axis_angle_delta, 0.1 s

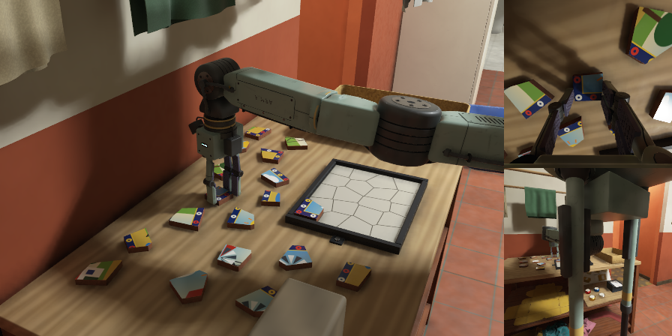R 912 -115 25, 0 0 -100, -57 -82 0, 45. Base. Camera 707 776 560, 14 -87 -47, -99 -16 0

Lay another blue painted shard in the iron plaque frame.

position: -0.2 -0.2 1.5; rotation: 0.00 0.00 -1.00 1.5; gripper: 4.1
